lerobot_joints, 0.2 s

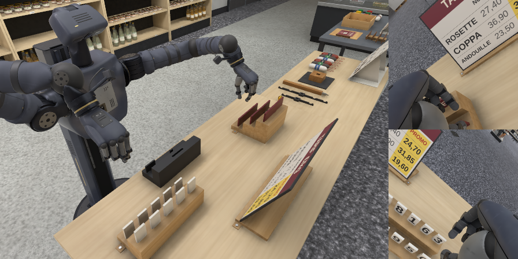R joints -12 137 33 113 111 -57 48, 490 -243 299, 0 0 -100, 100 0 0, 10, tips 15 29 124, 15 63 125, 6 43 74, -10 40 66, -21 39 60. L joints 100 65 -78 98 79 -78 30, 577 344 212, 0 0 -100, -100 7 0, 9, tips 15 -27 124, 16 -60 125, 6 -44 74, -10 -40 66, -21 -39 59. Torso joints 618. Camera 924 -545 758, -44 66 -61, 83 55 0
{"right_j1.pos": -11.7, "right_j2.pos": 136.7, "right_j3.pos": 33.0, "right_j4.pos": 112.6, "right_j5.pos": 110.6, "right_j6.pos": -57.4, "right_j7.pos": 48.3, "right_grip.pos": 10, "right_thumb_x.pos": 15.2, "right_thumb_y.pos": 28.6, "right_thumb_z.pos": 124.1, "right_index_x.pos": 15.4, "right_index_y.pos": 63.0, "right_index_z.pos": 125.1, "right_middle_x.pos": 6.2, "right_middle_y.pos": 43.4, "right_middle_z.pos": 74.2, "right_ring_x.pos": -10.0, "right_ring_y.pos": 40.5, "right_ring_z.pos": 66.0, "right_little_x.pos": -21.1, "right_little_y.pos": 38.9, "right_little_z.pos": 59.7, "left_j1.pos": 100.0, "left_j2.pos": 65.2, "left_j3.pos": -78.4, "left_j4.pos": 98.2, "left_j5.pos": 79.2, "left_j6.pos": -77.5, "left_j7.pos": 29.7, "left_grip.pos": 10, "left_thumb_x.pos": 15.3, "left_thumb_y.pos": -27.4, "left_thumb_z.pos": 124.4, "left_index_x.pos": 15.8, "left_index_y.pos": -60.3, "left_index_z.pos": 125.2, "left_middle_x.pos": 6.0, "left_middle_y.pos": -43.5, "left_middle_z.pos": 74.1, "left_ring_x.pos": -9.9, "left_ring_y.pos": -40.0, "left_ring_z.pos": 65.6, "left_little_x.pos": -21.4, "left_little_y.pos": -38.7, "left_little_z.pos": 59.2, "t1.pos": 618.1}

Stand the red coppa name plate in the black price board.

{"right_j1.pos": -11.7, "right_j2.pos": 136.6, "right_j3.pos": 32.9, "right_j4.pos": 112.7, "right_j5.pos": 110.5, "right_j6.pos": -57.3, "right_j7.pos": 48.3, "right_grip.pos": 0, "right_thumb_x.pos": 16.2, "right_thumb_y.pos": 40.1, "right_thumb_z.pos": 121.1, "right_index_x.pos": 17.0, "right_index_y.pos": 54.0, "right_index_z.pos": 122.5, "right_middle_x.pos": 6.2, "right_middle_y.pos": 43.7, "right_middle_z.pos": 72.6, "right_ring_x.pos": -10.0, "right_ring_y.pos": 40.5, "right_ring_z.pos": 65.0, "right_little_x.pos": -20.9, "right_little_y.pos": 38.9, "right_little_z.pos": 58.7, "left_j1.pos": 99.4, "left_j2.pos": 67.7, "left_j3.pos": -81.1, "left_j4.pos": 93.2, "left_j5.pos": 81.3, "left_j6.pos": -72.7, "left_j7.pos": 21.9, "left_grip.pos": 0, "left_thumb_x.pos": 15.8, "left_thumb_y.pos": -37.4, "left_thumb_z.pos": 122.4, "left_index_x.pos": 16.8, "left_index_y.pos": -55.0, "left_index_z.pos": 123.1, "left_middle_x.pos": 5.9, "left_middle_y.pos": -43.7, "left_middle_z.pos": 73.2, "left_ring_x.pos": -10.0, "left_ring_y.pos": -40.6, "left_ring_z.pos": 64.5, "left_little_x.pos": -21.3, "left_little_y.pos": -39.2, "left_little_z.pos": 58.2, "t1.pos": 618.6}
